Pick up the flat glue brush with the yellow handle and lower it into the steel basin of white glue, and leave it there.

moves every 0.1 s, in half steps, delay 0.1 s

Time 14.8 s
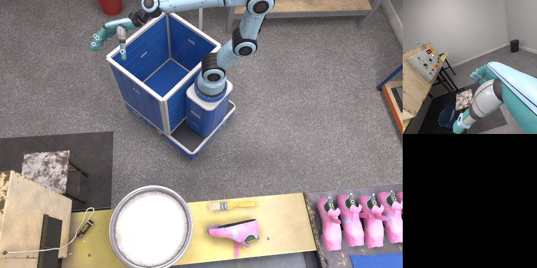C566 R412736448473557422405498531114t518487647i525624648m505625649r485625645l467623622e565694489

hold
Rm500498500
Ri497500500m500477498r500488501l500497501
Ri495500500m500448482r500451492l502474508
Ri494500499m502436454r502430465l507437495
Rm503454449r503441437l509428462
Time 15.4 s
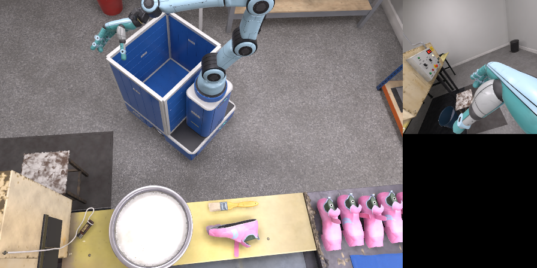C566 R412736448473557422405498531092t518487647i520622649m505572629r485575635l469592630e565694489

Rm502480464r503472444l506453446
Rr501495470l502487457
Rm500498492l499502481
Ri499501500m500500494r500500498l500501493
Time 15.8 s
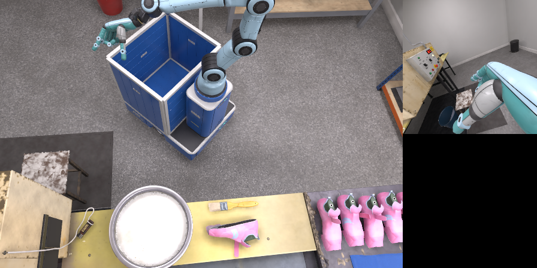C566 R412736448473557422405498531080t518487647i519619649m507551591r488548580l474546573e565694489

R508502494503498501500t500503501i499498500l501501497
R522502482504494505500t500507501i500494500l501500498
R547506464512490510500t500510501i500491500
R570508443519484515500t500511500i500490499
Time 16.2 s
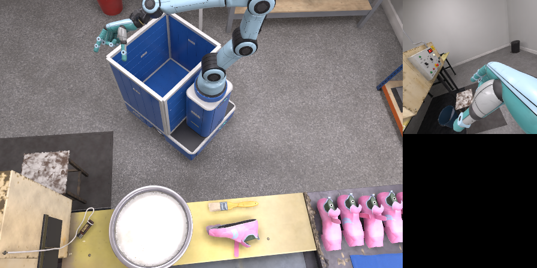C566 R417737444474559423404494527068t518496648i518611650m507552588r488548579l475546571e567695490

R593512426523480520500t500510500i500497500
R607514414527476523500t500505500i500496500
R604514418527476523500t500504500i500497500
R588512430522478518500t500504500i500496500
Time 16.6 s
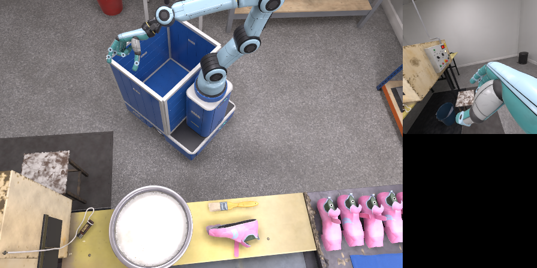C566 R432740432475566429403480514058t518503648i518606649m507552588r488548579l475546571e579700503

R572510442519480515500t500519500i501483500m500500497r500501497l500501498
R566510448517484512500t500501500i500499500m501500500r500501500l501500500
R559508453514486511500t500498500i500503500m500500501r500500501l500500501
R556508455513486509500
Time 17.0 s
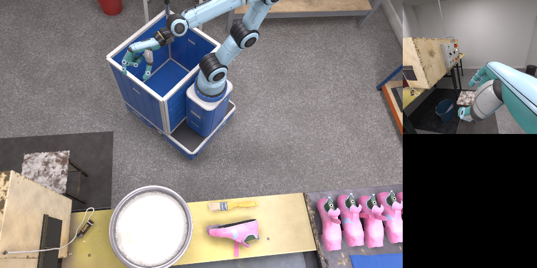C566 R444742423476572434405470502049t518509648i518601650m508552588r488548578l475547571e580701517

R550506457512486510500
R550506457512488510500
R550506457512488510500
R560508450514486511500e450528571
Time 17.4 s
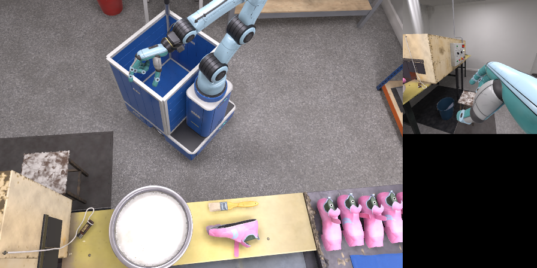C566 R452743416476575438407465493053t518507648i518604650m507552588r488548579l474547571e576702527

R569512441518484514500
R577512435520482517500
R582514431520480519500
R586514429520480519500
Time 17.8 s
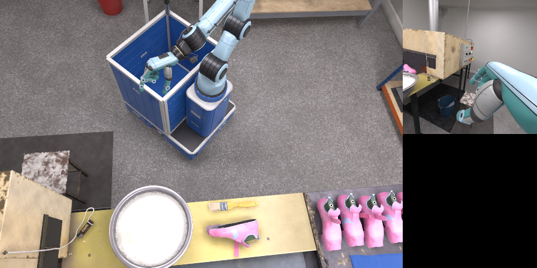C566 R466746405475580446412457478053t518507648i518604650m507552588r488548579l474547571e561707540

R593516426522478518500
R597518421523476520500
R602520417526474521500
R606524412528474522500
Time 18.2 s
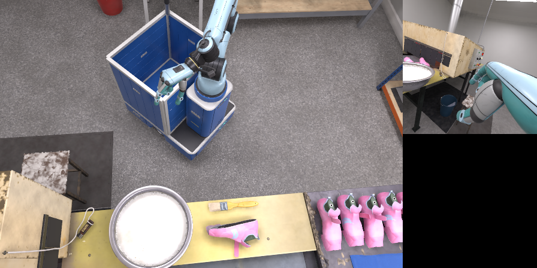C566 R483749391471584454422451460053t518507648i518604650m507552588r488548579l474547571e540706541

R612524407528474522500
R616526405529472523500
R617528402531470523500
R617530402531470523500
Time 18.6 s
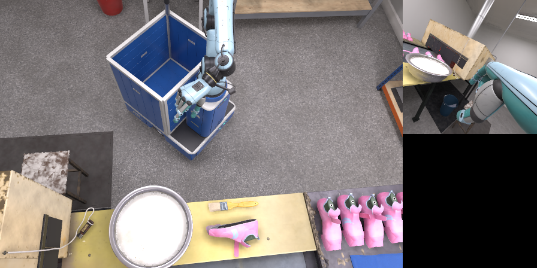C566 R502753376465586464437450440053t518507648i518604650m507552588r488548579l474547571e525700526

R617532402531472523500
R617532402531472523500
R615534403531472523500
R614536402531472523500
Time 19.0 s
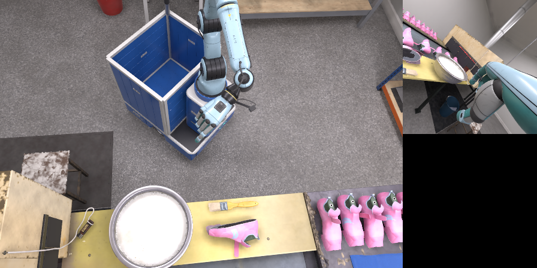C566 R520757362458587473453453425053t518507648i518604650m507552588r488548579l474547571e524694504

R614538402531472523500
R612538401529472523500
R612540401529472523500
R610544402529472523500
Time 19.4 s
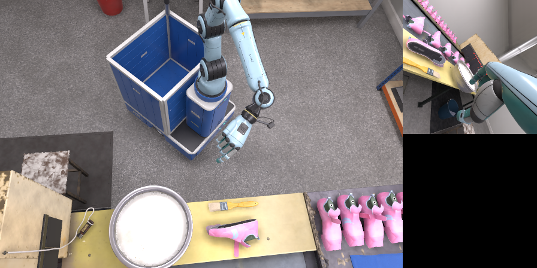C566 R539763345449584481472463411053t518507648i518604650m507552588r488548579l474547571e532693481

R609548400531472523500
R607552401531472523500
R602556399531472523500
R597564399529472523500
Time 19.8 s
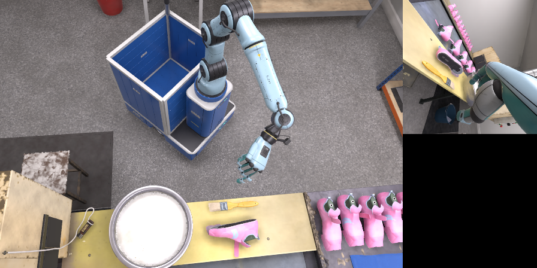C566 R558771329440579487491477403053t518507648i518604650m507552588r488548579l474547571e544696459

R586572402529472523500
R564576417526474521500
R540572436521480516500
R513558458514486511500
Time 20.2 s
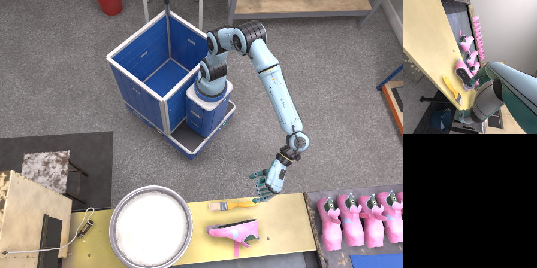C566 R571784314431571490509495401053t518507648i518604650m507552588r488548579l474547571e555704441

R499542476509490505500
hold
R496510495
hold
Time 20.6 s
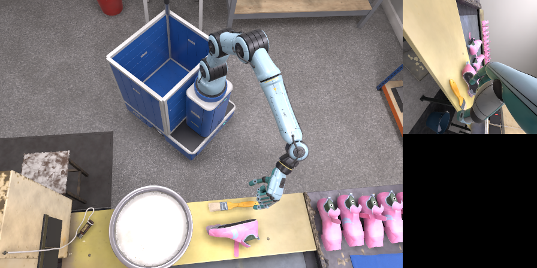C566 R570788312430571490512498401053t518507648i518604650m507552588r488548579l474547571e556706437

R499500498500500500500
hold
hold
R486508498502500499500
R471520496504500500500
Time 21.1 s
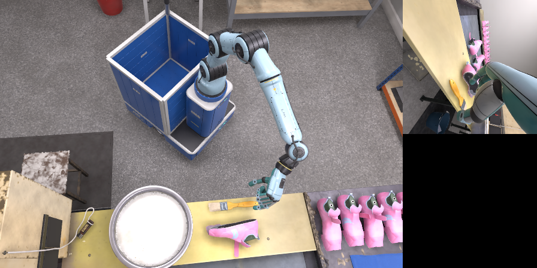C566 R570788311430571490512498401053t518507648i518604650m507552588r488548579l474547571e556706437

R456534493507500501500
R454542492507500501500
R461548493507498501500
R471548494
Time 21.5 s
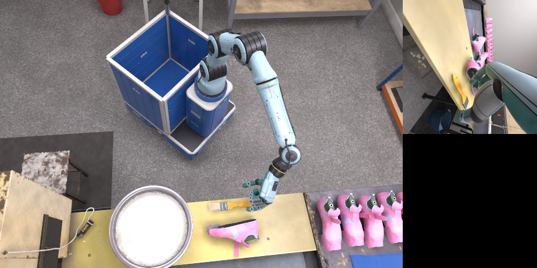C566 R562795310430571493513502401053t518507648i518604650m507552588r488548579l474547571e554707435

R483540497
R492528497
hold
R500506500
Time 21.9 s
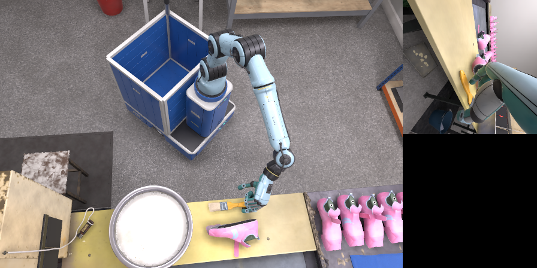C566 R560800309430571493513503401053t518507648i518604650m507552588r488548579l474547571e554708433

hold
hold
R497502499t500503500i500498500
R496504495t500505498i500494496
R492508493t500508492i500491490
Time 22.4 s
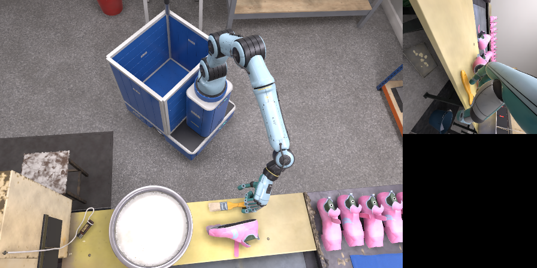C566 R560801309430571493513503401049t518510648i518601649m507552588r488548579l474547571e554709433

R491510491497500499500t500510484i500490485
R488510490t501510482i501491484
R488510490496500500500t501508487i501491490
R488510490496500500500t501508494i501496495
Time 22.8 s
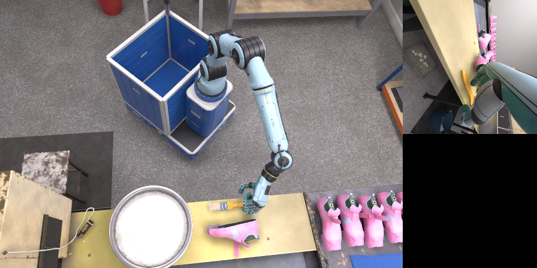C566 R559802308430571492513502401031t519521631i519589632m507552588r488548579l474547571e553709432

R491510491495498498500i501497499
R492508493495496498500t500502500i500497500
R493506495496494500500
R496504497497492499500t500502500i500498500
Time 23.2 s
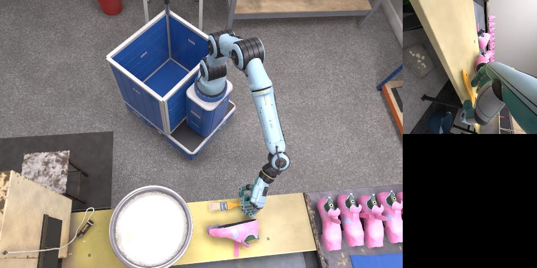C566 R557804306431571489514499401023t520527628i520584629m507552588r488548579l474547571e552710431

R497502499498490501500i500497499m500500499r500500499l501500499
Rt501500500i500499500m501500500r500500499
Rt501500500i500499500
Ri500501500m500500501r500500501
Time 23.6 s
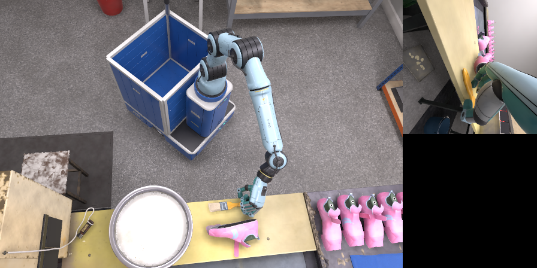C566 R557804306431571485519498402021t520529628i520582629m507552589r488548579l475547571e552710432

Rt500501500r500500501
hold
Rt500502500i500498500
Rt500505500i500496500
Ri500496500
Ri500495500
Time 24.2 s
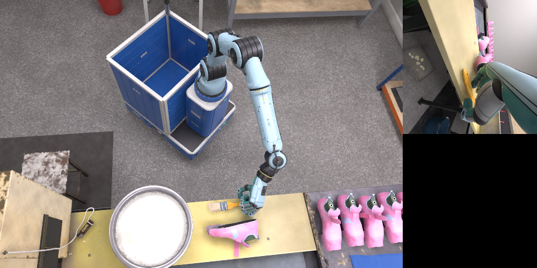C566 R557804306431571485519498402014t520533628i520579629m507552589r488548579l475547571e552709433

Ri500495500
R500500500t500501500
Rt500502500i500495500
Rt501503500i501495500
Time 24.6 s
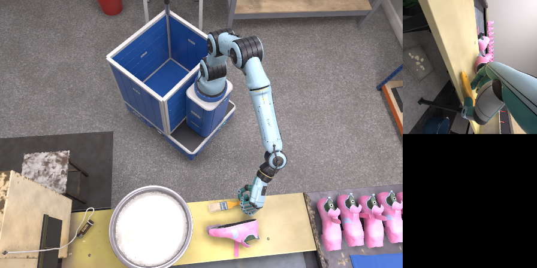C566 R557804306431571485519498402011t520535628i521575630m507552589r488548579l475547571e552710432

Rt501503500i501495500
Rt500499500i500499500
Rt501506497i501494496m500500498r500501498l500500499
Rt501514493i502487492m500500496r500500496l500500497
R500498500t502519491i503483490l501500497
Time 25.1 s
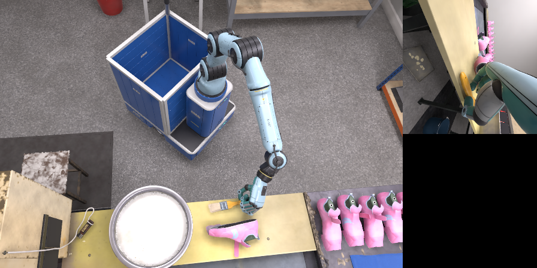C566 R557804306431571485519498402007t521537627i521572629m507552587r488548577l475547569e552710432

R500486500t502513494i503487493m500500496r500500496l501501497
R500468500t501509497i502490496m500500496r500500497l501501497
R500442500t501507498i502492497m500500496r500500497
R497418499500502500500m500500496r500500497l500500497
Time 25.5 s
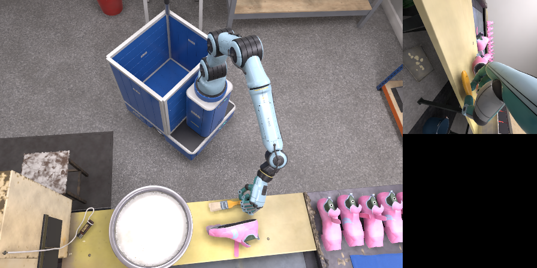C566 R557798306431571485519498402006t521538627i522572629m508552581r489548572l475548565e551708434

R492400497500504500500m500500496r500501497
R487390495r500501497l500501497
R473388491502506499500m500500497r500501497
R460392486502506499500
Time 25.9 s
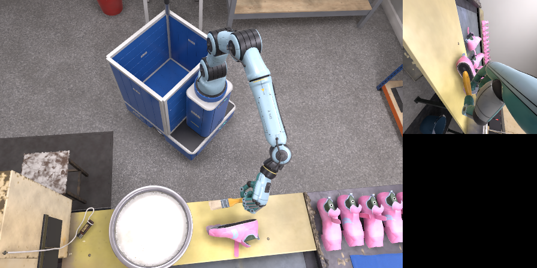C566 R554780305431571487517498401006t521538627i522572629m508552577r489549569l475549562e549704438

R438406479499506498500m500501498r499501498l500501498
R426426476500506500500t501508497i501490496m500501498
R429450479t501510496i501489495r499502499
R447470484500504500500t501512494i502487493m500501499r500502499
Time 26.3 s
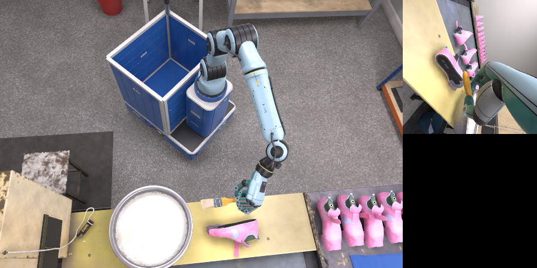C566 R544768302431571489514498401007t521538627i522571630m508553575r488550567l474549561e544701439

R471488490t501514494i502485492
R487494495t501513494i502486492
Rt501508497i502490495m500500499r500501499l500501499
Rt501507497i502492496l500501500
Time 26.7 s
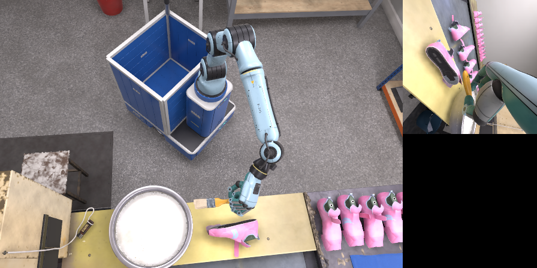C566 R540767300431572490513498401007t521538627i521571629m507554574r488551566l474550560e543701439

R500500500
R497500499m500500501
R479500494
R455498486
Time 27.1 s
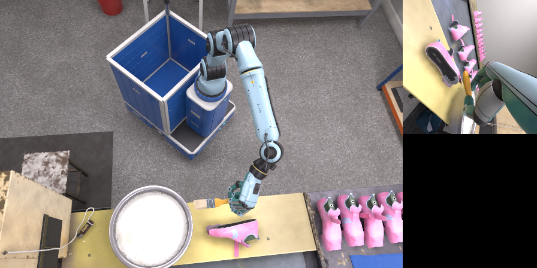C566 R539767300431571490513498401007t521537627i522571629m508554574r488552566l474550560e543701438

R421498476
R396498466
R377500462
R371502461t500509497i501490495
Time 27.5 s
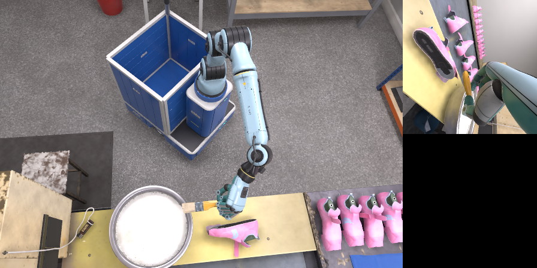C566 R523767295431572490513498401007t521537627i522571629m507554575r488552566l474550560e538701436

R371506461t501512496i502488494
R371510461t501513495i502486493
R371516461499500498500t502515493i503485491
R371520461499500494500t502517492i503483490
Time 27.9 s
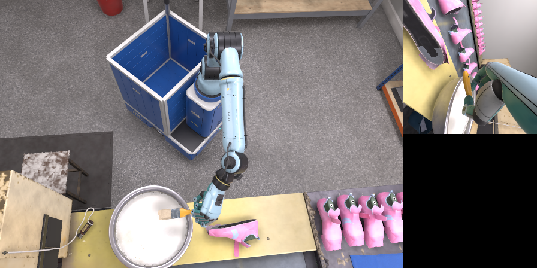C566 R501768288431572490513498401007t521538627i521571629m507554575r488552566l474550560e531703431

R373530460500500491500t502518492i504482490
R377538462500500491500
R390554467501500493500
R408562472499500494500
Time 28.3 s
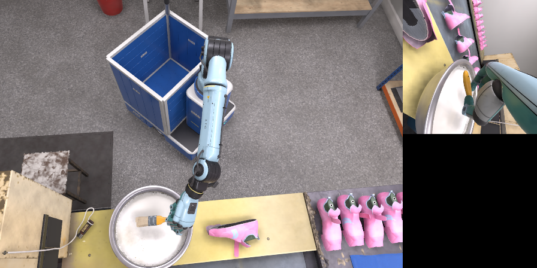C566 R478776281436576491512498401007t521538627i521571629m507554575r488552566l474550560e522707423

R435566481
R458562487
R479548494
R492534497t501514494i503486492m500500499
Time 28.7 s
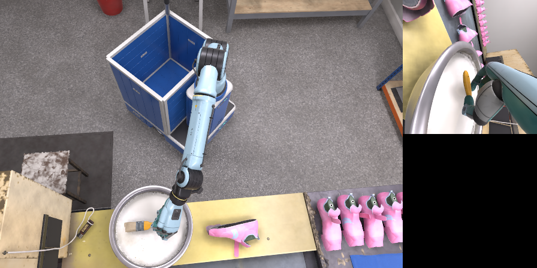C566 R471786279437577491512498401007t521538627i521571629m507554575r488552566l474550560e518712418

Rt501509496i502490494r499501499l500500499
R500508500t500507498i501492496
Ri501492496l501500500
Rt500507497
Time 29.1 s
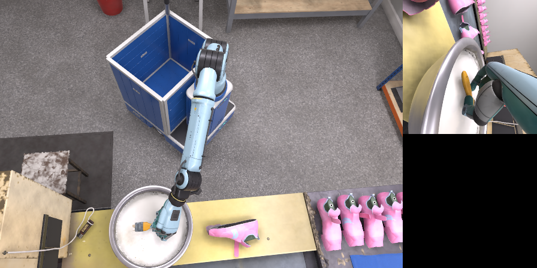C566 R471788279436577490512498401008t520537628i521571629m508554574r488552565l474550559e517712418

Rt501508497r500499501
Rt500506498i501494497
R500498500t500502499i500498499r500500499l500499500
R500496500t500499500i500501500r500501499l500500499
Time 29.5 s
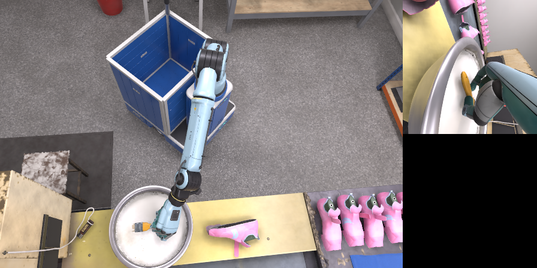C566 R471788279436577490512498401008t520537628i521571630m508554574r488551566l474550560e517712418

hold
R501496502t500499500l500501500
R501496502t500499500i500501500
R501492502t500497500i500503500
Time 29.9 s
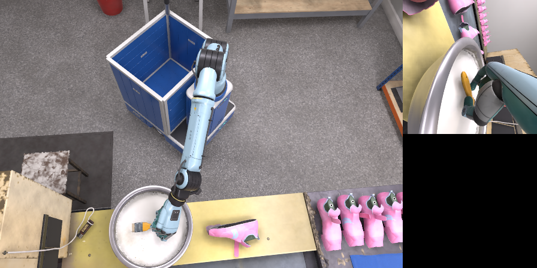C566 R471787279436577490512498401010t520535628i521573630m508554574r488552565l473551559e517712418

R500480500t500493500i499508499m500499504r500498503l501498503
R501464502t499490501i498511500m500498508r500498504l502496504
R506436508t499490501i498511500m500498509r500497508l502496506
R515412517t497491506i498510504m500499508r500499504l500500505
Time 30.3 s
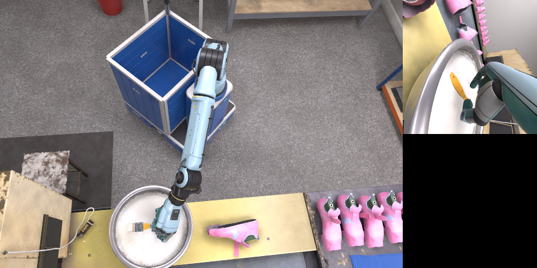C566 R471781280436577490512498401027t519524629i520586630m508551582r488549572l475547565e518711419

R527394533494500501500t497491511i498510509m500500506r500497505l500499504
R539390548486500503500t498490515i498510514m500501505r500498504l500500502
R551400564480500505500t500492512i499508512r500498504l501500502
R559410571477500507500t499498505i500504507l501500502
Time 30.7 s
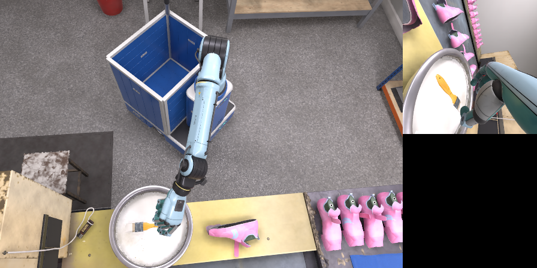C566 R478762288435574484513490401045t517512645i517598645m508552588r488547576l474547568e521703431

R553434563480500505500r500501502
R538456546486500503500t500502499l500500502e518470565
R520480523494500501500t502501499r500501501l500500502
R507492510t500498500
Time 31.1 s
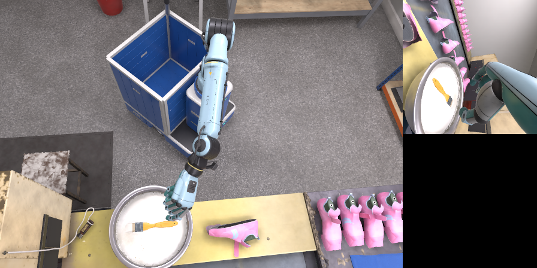C566 R484755295433571478513481403043t518515644i517599646m507552588r488548578l474547570e525697444

hold
hold
hold
hold
